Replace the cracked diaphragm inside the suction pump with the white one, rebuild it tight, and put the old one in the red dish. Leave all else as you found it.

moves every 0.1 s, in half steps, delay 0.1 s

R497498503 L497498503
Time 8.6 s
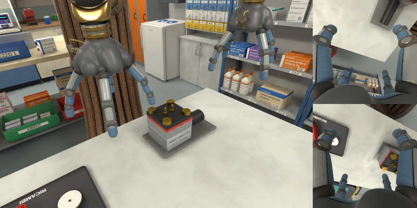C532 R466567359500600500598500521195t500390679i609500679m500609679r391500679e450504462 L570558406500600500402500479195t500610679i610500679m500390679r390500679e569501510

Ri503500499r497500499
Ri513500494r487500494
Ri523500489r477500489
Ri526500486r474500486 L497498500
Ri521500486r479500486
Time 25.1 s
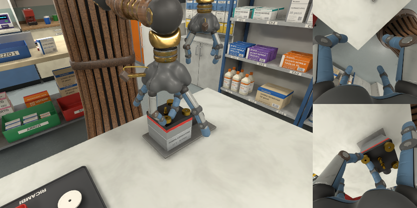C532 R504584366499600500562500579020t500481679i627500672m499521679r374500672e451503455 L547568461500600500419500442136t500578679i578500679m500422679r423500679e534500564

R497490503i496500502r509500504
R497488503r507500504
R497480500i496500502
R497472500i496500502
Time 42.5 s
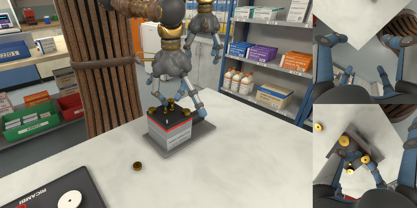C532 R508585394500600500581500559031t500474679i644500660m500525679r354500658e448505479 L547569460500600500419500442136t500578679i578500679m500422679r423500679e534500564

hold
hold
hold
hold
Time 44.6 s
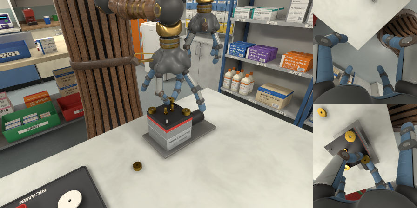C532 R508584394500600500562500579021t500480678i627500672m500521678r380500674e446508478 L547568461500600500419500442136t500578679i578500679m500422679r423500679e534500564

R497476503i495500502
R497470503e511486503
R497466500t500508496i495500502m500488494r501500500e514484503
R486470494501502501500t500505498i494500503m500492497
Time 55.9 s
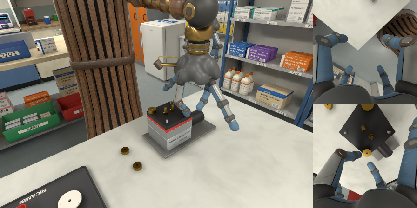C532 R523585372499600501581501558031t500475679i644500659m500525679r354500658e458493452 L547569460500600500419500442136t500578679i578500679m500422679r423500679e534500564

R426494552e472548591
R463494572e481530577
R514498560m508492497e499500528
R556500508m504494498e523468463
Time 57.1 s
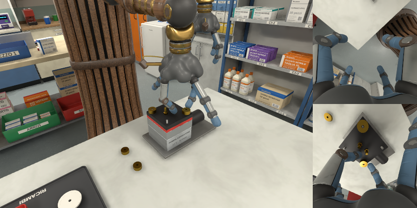C532 R515584382501600500581499558033t500475679i644500659m498528680r354500658e455499465 L547568461500600500419500441136t500578679i578500679m500422679r423500679e533500564

R536502480m502498499
R518502467
R498498477
R489496494
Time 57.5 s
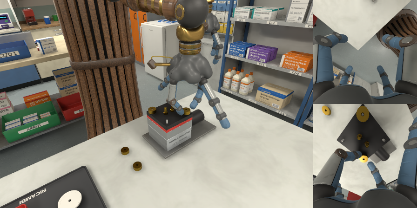C532 R521584378500600500581500558031t500474679i644500659m500525679r354500658e457496459 L547569460500600500419500442136t500578679i578500679m500422679r423500679e534500563

hold
hold
hold
R499500496
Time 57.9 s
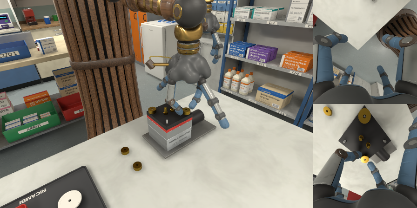C532 R520584378500600500581500558031t500474679i644500659m500525679r354500658e457496460 L547568461500600500419500442136t500578679i578500679m500422679r423500679e534500564

R503500473
R497498462
R469498502e495508518
R447498552e481532577
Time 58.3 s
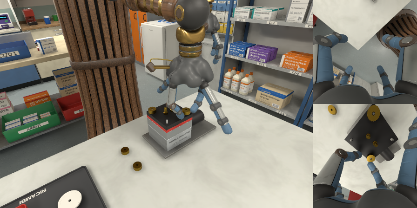C532 R519584373500600500581500558032t500474679i644500659m499526679r354500658e457495454 L547569460500600500419500442136t500578679i578500679m500422679r423500679e534500564

R476498571m504498500e484524569
R522502553m507492498e503496519
R559500500m504495499e526464454
R567500452m502499499e531448404
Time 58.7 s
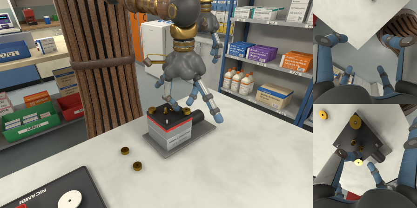C532 R519584384500600500581500558032t500474679i644500659m498526679r354500658e455498466 L547568461501600500419500442136t500578679i578500679m500422679r423500679e534500564

R528498433t500503499e515466419
R480500448t500509497e497498467
R438500497e483532540
R424494553t500501500e472548591
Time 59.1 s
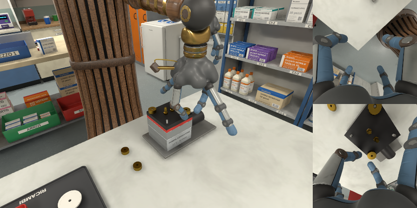C532 R519584373500600501581500558030t500475679i644500659m500525678r354500658e458495456 L548569460500600500419500442136t500578679i578500679m500422679r423500679e534500564

R460494569e480532576
R508500556t500499500m510492498e499502528
R552502504e521470461
R570502452e532448405
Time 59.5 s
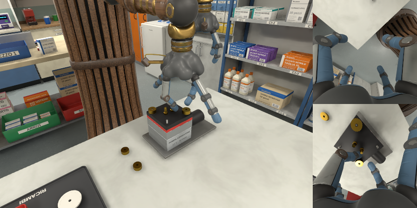C532 R520584383500600500581500558031t500475679i644500659m500526679r354500658e456497464 L547568462501600500419500442136t500578679i578500679m500422679r423500679e534500564

R535500435e521460413
R492496453t500507498
R449498501t500503499
R430494554t500501500
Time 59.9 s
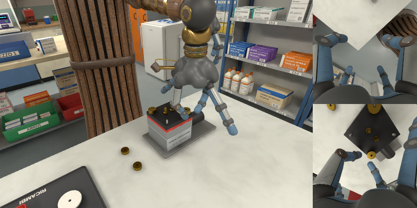C532 R520584373500600501581500558030t500475679i644500659m500525679r354500658e458494456 L547569460500600500419500442136t500578679i578500679m500422679r423500679e534500564

R456494568
R501498551t500499500m505494498
R544502503e523470468
R566504453e535446411
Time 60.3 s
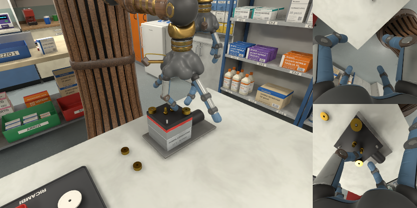C532 R518583384500600500581500558031t500475679i644500659m500525679r354500658e455499467 L547568462501600500419500441136t500578679i578500679m500422679r423500679e534500564

R541500435e524456410
R498496450t500506498
R451498497
R428494552
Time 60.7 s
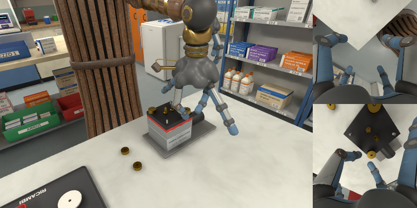C532 R522584372499600501581500558031t500475679i644500659m500525679r354500658e459492452 L548569460500600500419500442136t500578679i578500679m500422679r423500679e534500564

R452494569
R497498549
R531502513e515480484
R534506477e522470456
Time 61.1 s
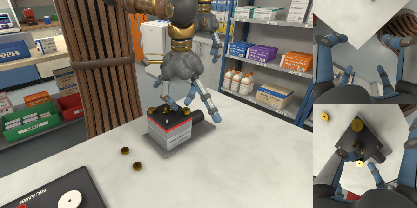C532 R518583383500600500581500558030t500475679i644500659m500525679r354500658e456498465 L547568461500600500419500441136t500578679i578500679m500422679r423500679e534500564

R517506468
R497502479
R489498494
hold
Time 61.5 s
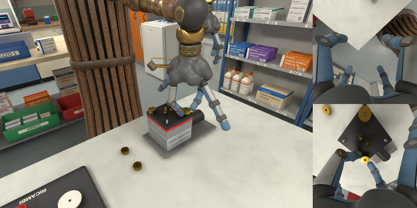C532 R520585378500600501581500558031t500475679i644500659m500525679r354500658e457496459 L547569460500600500419500442136t500578679i578500679m500422679r423500679e534500563

hold
hold
Rm500499500
Rt500505500m500495500
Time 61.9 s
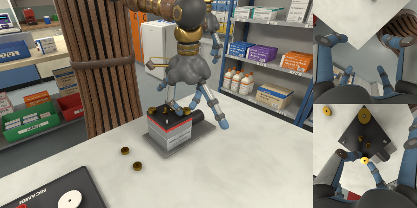C532 R520585378500600500581500558030t500475679i644500659m500525679r354500658e457496460 L547568461500600500419500442136t500578679i578500679m500422679r423500679e534500564

Rm500495500
R497498503t500505500m500494500
Rt500505500m500499499
Rt500502498i501500499m500495497
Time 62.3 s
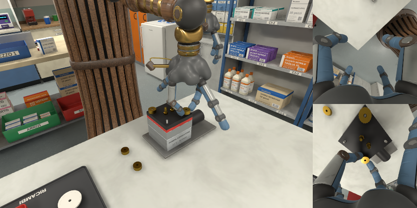C532 R520585378500600500581500558022t500479679i644500659m500521680r354500658e457496460 L547568460500600500419500442136t500578679i578500679m500422679r423500679e534500564

Rt500506496i499500501m500489494r505500504
Rt500509494i494500505m501484491r507500506
Ri491500507r508500506
R497496503500490500500i491500507r508500506
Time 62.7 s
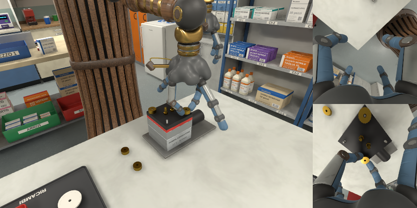C532 R520585378500600500581500558020t500480678i641500662m500520678r359500662e457496459 L547568461500600500419500442136t500578679i578500679m500422679r423500679e534500564

R497496503500474500500i492500506m500486493r508500506
R496494501500466500500i492500505r508500505
R496494501500464500500i493500505r508500505
R499494501499474499500i494500504m501486493r508500505
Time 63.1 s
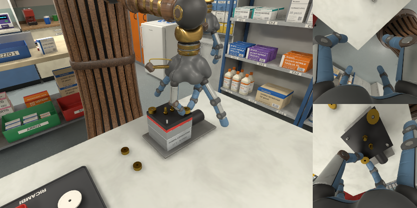C532 R520584378500600500568500573020t500480678i630500670m499520678r369500669e456497459 L547568461500600500419500442136t500578679i578500679m500422679r423500679e534500564

R499494501499488499500i494500503r508500505
R497492503i499500501r509500505
R496488501i499500501r508500504e507490499
R496484501i498500501r506500503e508488500
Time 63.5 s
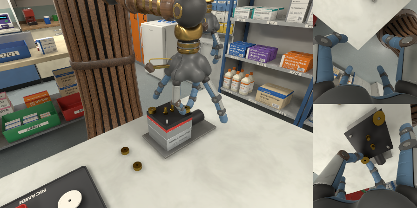C532 R520583378500600500562500579020t500480678i627500673m500520678r380500675e456498460 L547568461500600500419500442136t500578679i578500679m500422679r423500679e534500564

R499476501i502500498r504500502e510490499
R497470503e510490505
R499464501i499500500e510488505
R485470495500502500500i495500503
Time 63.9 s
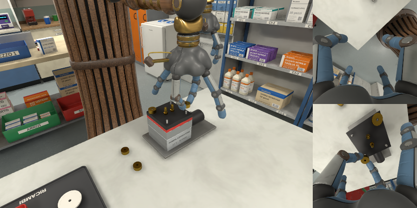C532 R520578378500600500562500579020t500480678i627500672m500520678r384500677e457496461 L547568461500600500419500442136t500578679i578500679m500422679r423500679e534500564

R462482486501508501500i493500504r501500500
R439492475500510500500
R421496467500510500500
R411498462500510500500e485520498
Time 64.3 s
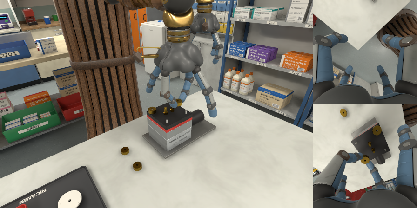C532 R508575373500600500567500575020t500480678i620500676m500520678r385500677e454500462 L547568461500600500419500442136t500578679i578500679m500422679r423500679e534500564

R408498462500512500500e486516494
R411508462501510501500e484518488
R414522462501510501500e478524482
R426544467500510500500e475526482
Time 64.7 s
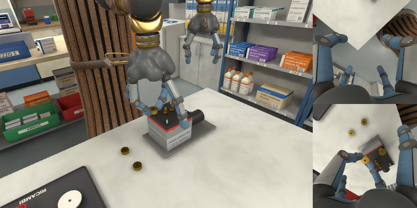C532 R489577364500600500572500569020t500480678i620500676m500520678r385500677e450505461 L547569461500600500419500442136t500578679i578500679m500422679r423500679e534500564

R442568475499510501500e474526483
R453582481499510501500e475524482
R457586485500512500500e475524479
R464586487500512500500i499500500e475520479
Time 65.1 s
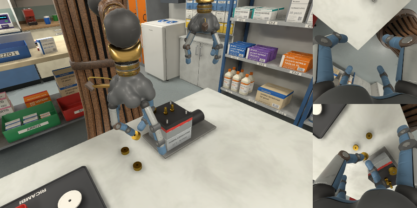C532 R479591359500600500577500564004t500487675i620500676m500511674r385500677e446509458 L547568461500600500419500442136t500578679i578500679m500422679r423500679e534500564

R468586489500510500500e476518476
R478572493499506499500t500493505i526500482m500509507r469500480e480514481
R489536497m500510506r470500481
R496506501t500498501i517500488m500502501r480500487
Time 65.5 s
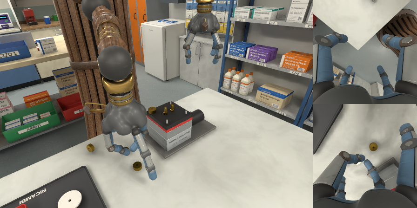C532 R474609357500600501581500559010t500483678i638500664m500513677r362500664e440513452 L547568460500600500419500442136t500578679i578500679m500422679r423500679e534500564

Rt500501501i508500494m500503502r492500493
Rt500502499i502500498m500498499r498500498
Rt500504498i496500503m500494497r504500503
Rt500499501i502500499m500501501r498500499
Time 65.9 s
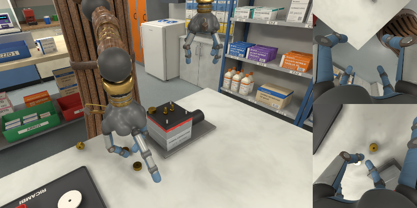C532 R474608357500600500581500559009t500485677i644500659m500514677r356500659e440513453 L547568461500600500419500442136t500578679i578500679m500422679r423500679e534500564

Rt500502500i500500501m500498499r500500501
Rt500505498i494500505m500494497r507500505
Rt500499501i501500499m500503502r499500499
R497498503t500493502i504500496m500509503
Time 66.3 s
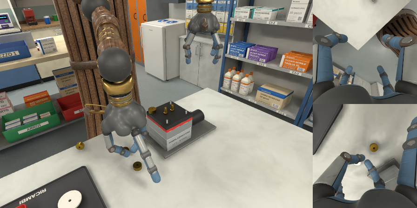C532 R474608357500600500581500559000t500489676i639500664m500509675r360500663e440513453 L547568461500600500419500442136t500578679i578500679m500422679r423500679e534500564

R484492506t500487503i509500492m500516504
R468484510t500485501i505500496m500517502
R448476515i505500496m500512501
R431474520e479520536
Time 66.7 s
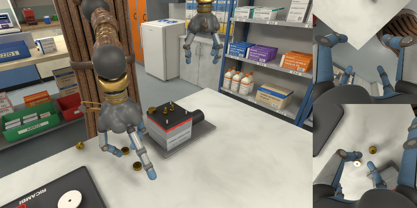C532 R468605359500600500581500559036t500472679i645500659m500527679r355500658e438516457 L547569461500600500419500442136t500578679i578500679m500422679r423500679e534500564

R417480525i501500499e473524538
R408488527i501500499e463530539
R402496530i502500498e457532536
R400498530e456530535
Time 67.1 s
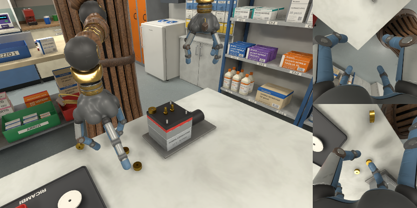C532 R451602363501600499581500559040t500470679i644500659m500530679r354500658e432521465 L547568461500600500419500442136t500578679i578500679m500422679r423500679e534500564

R401500528e456528532
R404500529e456524529
R414500528e473512524
R428500522e508492520
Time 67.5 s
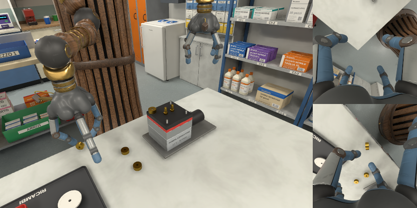C532 R431602369501600499581500559040t500470679i644500659m500530679r354500658e422527473 L547568461500600500419500442136t500578679i578500679m500422679r423500679e534500564

R448502518e535480511
R464502511e539478504
R481500506e527484500
hold
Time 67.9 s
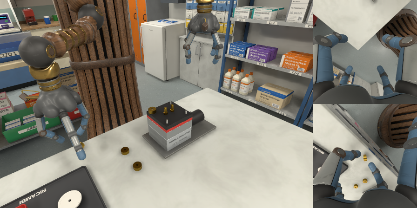C532 R421603372501600500581499559040t500470679i644500659m500530679r354500658e426524476 L547569461500600500419500442136t500578679i578500679m500422679r423500679e534500564

hold
hold
hold
hold
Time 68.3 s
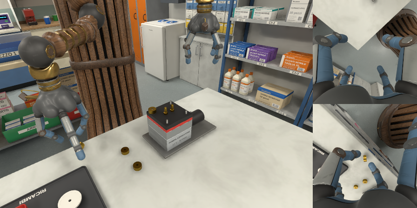C532 R421603372500600500581500559040t500470679i644500659m500530679r354500658e427524476 L547568461500600500419500442136t500578679i578500679m500422679r423500679e534500564

hold
R500500503
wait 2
R497498503
hold
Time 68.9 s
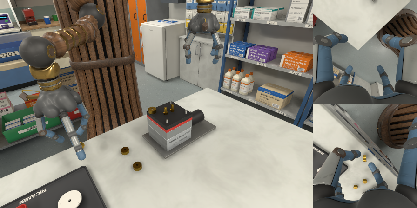C532 R421603373500600500581500559040t500470679i644500659m500530679r354500658e427523476 L547568461500600500419500442136t500578679i578500679m500422679r423500679e534500564

R499502501
R499512501
R497524503
R496534504
